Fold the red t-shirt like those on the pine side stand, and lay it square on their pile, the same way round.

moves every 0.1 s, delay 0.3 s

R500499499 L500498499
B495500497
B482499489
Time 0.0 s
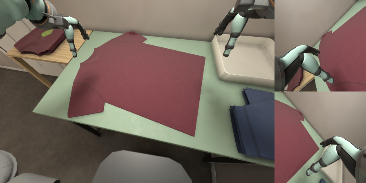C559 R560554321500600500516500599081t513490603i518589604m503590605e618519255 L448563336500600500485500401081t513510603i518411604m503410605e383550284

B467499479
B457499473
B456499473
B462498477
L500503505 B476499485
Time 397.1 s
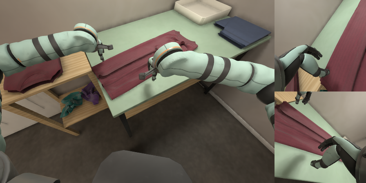C559 R511599331500600505484495599045t513510604i518568605m503568605e590565286 L451600367499600510520510403045t513490604i518432605m504432605e395554296

R461500488499495500500 L489499498499495500500
R464500489499495500500 L491499498499495500500
R466500490499496500500 L491499499499495500500
R469500491499496500500 L492499499499495500500
R472500491499496500500 L493499498500496500500
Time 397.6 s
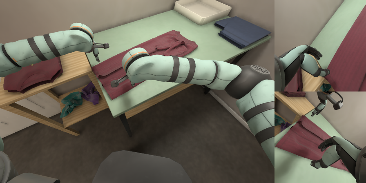C559 R488601325500600502474498596045t513510604i518568605m503568605e571565292 L444601366498600507531507405045t513490604i518432605m504432605e393553294

R475500492500497501500 L494498498500497500500
R479499493500497501500 L495498498499497500500
R489498496 L497498499
R498498498
hold
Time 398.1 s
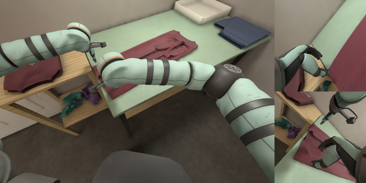C559 R472602321500600500467500595045t513510604i518568605m503568605e555565293 L440602366498600505539506408045t513490604i518432605m504432605e392552293

hold
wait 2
L501498498
R502498499 L502498498
hold
hold
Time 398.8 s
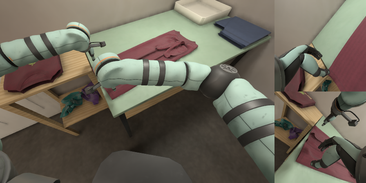C559 R470602321500600500466500594045t513510604i518568605m503568605e553565292 L439602366498600505540505408045t513490604i518432605m504432605e392552293

hold
R500502498500499500500 L500501499500498500500
R499505496500497500500 L499505498499496499500
R499508495500496500500 L499508497498496499500
R500509495500496500500 L498509497498496499500
R500511495500496500500 L498510498499496499500
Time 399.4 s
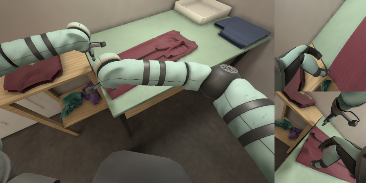C559 R470602321500600500466500594045t513510604i518568605m503568605e553565292 L439602366498600504541505409045t513490604i518432605m504432605e392552293

R499512496500496500500 L499511498499496499500
R499512497500497500500 L499511498499497500500
R500512497500498500500 L500512498499498500500
R501512498 L501512498
R501513498 L501512498
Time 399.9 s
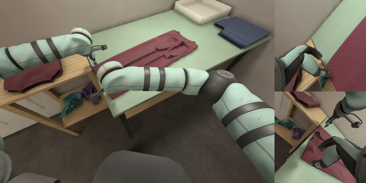C559 R469609319500600500458500591045t513510604i518568605m503568605e554570291 L438609365500600501548501412045t513490604i518432605m504432605e393555294

R501511498 L500511499e503504502
R500510499 L500510499
R500509499 L501508499
R501507499 L501506499
L501502499
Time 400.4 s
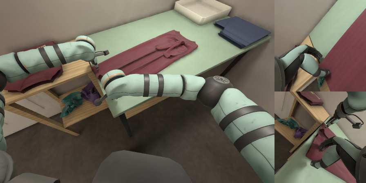C559 R469616318500600500457500590045t513510604i518568605m503568605e554574290 L438617365500600500550500413045t513490604i518432605m504432605e394558294

R501500498
hold
hold
Rt500504500i500497500m500498500 Lt500497500i500503500m500503500
Rt500506500i500495500m500496500 Lt500494500i500505500m500505500
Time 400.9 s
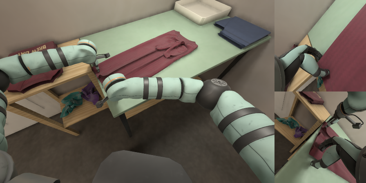C559 R469620318500600500457500590045t513510604i518568605m503569605e554576289 L438620365500600500550500413045t513490604i518432605m504432605e395560295

Li500505500
Rt500505500i500495500m500496500 Li500505500m500505500
Rt500504500i500495500m500496500 Lt500495500i500504500m500505500
R501499499t500504500i500495500m500496500 Li500504500m500505500
Rt500504500i500495500m500496501 Lt500496500i500504500m500505500
Rt500504500i500495500m500496501 Lt500495500i500504500m500505500
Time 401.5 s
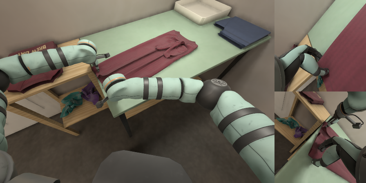C559 R469620318500600500457500590035t513517604i518564605m503565605e554576289 L438620365500600500550500413036t512486604i518438605m504438605e395560295

Rt500504500i500495500m500496500 Li500504500m500505500
Rt500504500i500495500m500495500 Lt500495500i500504500m500505500
Rt500504500i500495500m500495500 Lt500494500i500504500m500505500
Rt500504500i500494500m500495500 Li500504500m500505500
Rt500504500i500494500m500495500 Lt500494500i500504500m500505500
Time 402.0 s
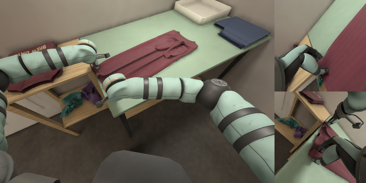C559 R469620318500600500457500590024t513522605i518558605m503560605e554576289 L438620365500600500550500413025t512483605i517444605m504445605e395560295

Rt500504500i500493500m500495500 Lt500493499i500504500m500505500
Rt500504500i500493500m500495500 Lt500493499i500504500m500505500
Rt500504500i500492499m500494500 Lt501493500i500505500m500505500
Rt500504500i500491499m500494500 Li500505500m500505500
Rt500505500i500491499m500494500 Lt500494500i500505500m500505500
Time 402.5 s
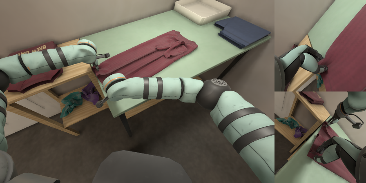C559 R469620318500600500457500590012t513528605i518552606m503554606e554576289 L438620365500600500550500413013t512477605i517449605m504453605e395560295

Rt500505500i500492498m500494499 Lt500492499i500506500m500506500
Rt500505500i500493498m500494500 Lt500491499i500506499
Rt500504500i500497499m500494500 Lt501496499i500507498
Rt500503499m500494500 Lt501489497m500504497
Rt500507498i499496499m500498499 Lt503476492i499513495m500509495
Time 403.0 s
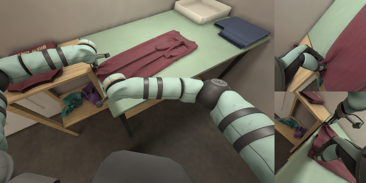C559 R469620318500600500457500590001t513531606i518543606m503546606e554576290 L438620365500600500550500413003t512473606i518455606m504458607e395560295

Rt502519493i498489495m501495496 Lt504466484i497520490m501512492
Rt503531486i497482491m501491494 Lt505464481i496521488m502513492
Rt505537480i497476486m501489493 Lt505462481i494520489m503514492
Ri497476487 Li496521488
Li497522488
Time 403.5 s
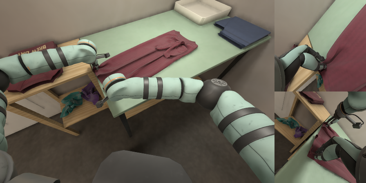C559 R469620318500600500457500590000t512532606i517543606m504542605e554576290 L438620365500600500550500413000t512472606i520459605m502459606e395560295

hold
hold
R501494499 L501495499
R501489500e501492503 L501490499501500501500
R501485500 L501486500
R502483500 L502483500501501501500
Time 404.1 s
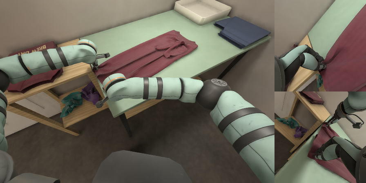C559 R469620318500600500457500590000t512533605i518541605m503542605e554576290 L438620365500600500550500413000t512471606i518458605m504459607e395560295

R504482501501501500500 L504481500502501501500
R504481501 L504481501
R505481502500501500500 L505481502501501500500
R505481502 L505480502501502501500
R507480503500502500500 L507480503501502501500
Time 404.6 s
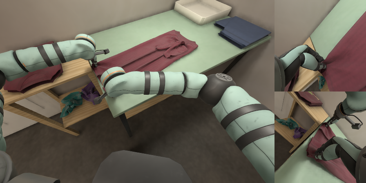C559 R470612319500600500457500590000t511534605i518541605m503542605e555571291 L438613365499600502549503413000t511471606i518459605m504458607e394557295

R509479505 L509479505
R511479506500501500500 L510479506501501501500
R512480506500502500500 L512479506502502501500
R513480508500502500500 L513480507
R513480508500502500500 L514480508501501500500
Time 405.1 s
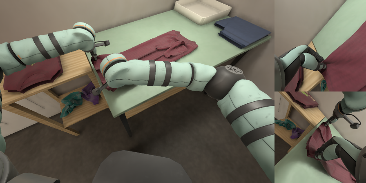C559 R473602321500600500460500591000t511534605i518541605m503542605e557565293 L441602368498600504547504412000t511471606i518459605m504458607e396553296

R514482508500502500500 L514481508501502500500
R514483508 L514482508501502501500
R514484508500502500500 L514483508501502501500
R514485508 L514485508501502500500
R514486508501502500500 L514486508
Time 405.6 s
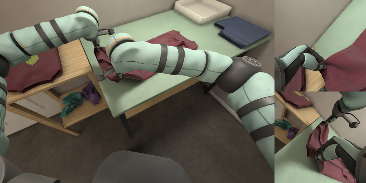C559 R480592326500600500463500593000t511534605i518541605m503542605e562559294 L448592373497600506544506410000t511471606i518459605m504458607e402550300

R514487508 L514486508501501500500
R514487508500501500500 L514488507501502501500
R514489508 L513489507
R513491507500501500500 L512490507501501500500
R512491507500502500500 L512491506
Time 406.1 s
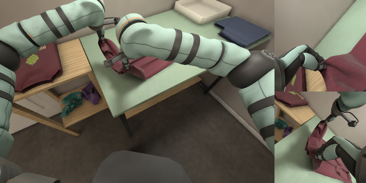C559 R487585331500600500465500594000t511534605i518541605m503542605e568555293 L456585378497600507541507409000t511471605i518458605m504458607e409548304

R510492506 L511492505501501500500
R509494504500501500500 L509493505
R506496502 L506495502501501500500
hold
hold
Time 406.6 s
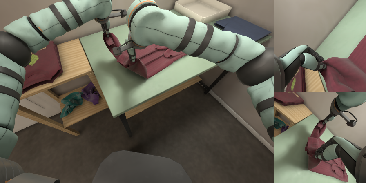C559 R494580336500600500467500595000t511534605i518541605m503542605e572553293 L462580382497600508539508408000t511471605i518458605m504458607e416547307

hold
hold
hold
hold
hold
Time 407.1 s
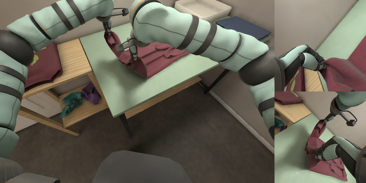C559 R495579337500600500468500595000t511534605i518541605m503542605e572552293 L463580383497600509538509408000t511471605i518458605m504458607e417546308

hold
R504497498 L502496501
R507495498 L503494504
R509494498 L503494506499500500500
R509494498 L504494506
R509494497 L503493506
R507494497 L503494505
R504496498 L502496502
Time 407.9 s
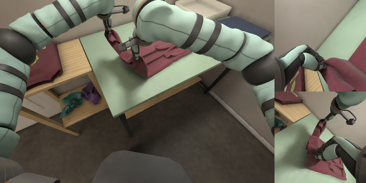C559 R497578336500600500468500595000t511534605i518541605m503542605e575552292 L464578385497600508538508408000t511471606i518458605m504458607e420546309

hold
hold
hold
L500498498
hold
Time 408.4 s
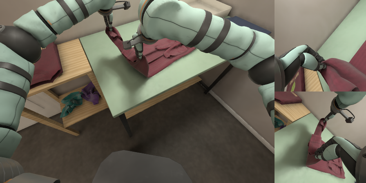C559 R500577336500600500468500595000t511534605i518541605m503542605e577551292 L465577388497600507538508408000t511471606i518458605m504458607e423545310

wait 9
B501499500
B505494500
B512487500
B520480500
L505500501500500501500 B526473500
B531467500
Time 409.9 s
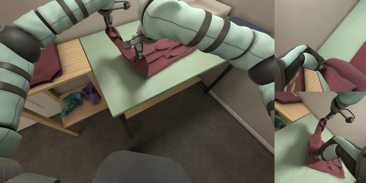C559 R500577336500600500468500595000t511534605i518541605m503542605e578551292 L465577388497600508538508408000t511471606i518458605m504458607e424545310

L502498499 B536462500
B541457500
B543455500
B544453500
B545452500
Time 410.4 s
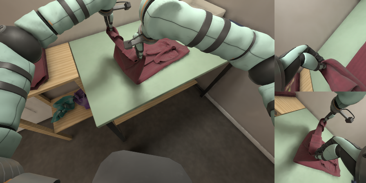C559 R500577336500600500468500595000t511534605i518541605m503542605e578551292 L465577388497600508538508408000t511471606i518458605m504458607e423545310

B545453500
B543455500
B540458500
B536462500
B531467500
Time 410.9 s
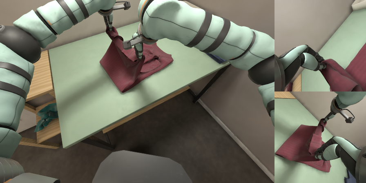C559 R500577336500600500468500595000t511534605i518541605m503542605e576551292 L465577388496600508538508408000t511471606i518458605m504458607e422545309

B525474500
B519481500
B512487500
hold
hold
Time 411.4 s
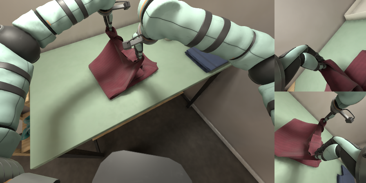C559 R500577335499600500468500595000t511534605i518541605m503542605e576551291 L464577387496600508538509408000t511471606i518458605m504458607e421545309

hold
hold
R502500501
hold
hold
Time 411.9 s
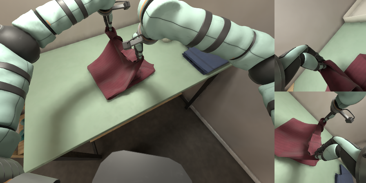C559 R500576336500600500468500595000t511534605i518541605m503542605e577551292 L465576388497600508538509408000t511471606i518458605m504458607e422545310

hold
hold
hold
hold
hold
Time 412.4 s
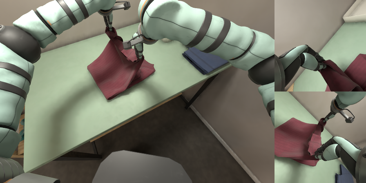C559 R500577336500600500468500595000t511534605i518541605m503542605e577551292 L465577388496600508538508408000t511471606i518458605m504458607e422545309

hold
hold
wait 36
R503502501 L503502500
R506506503 L506506502
R508509504 L509509503
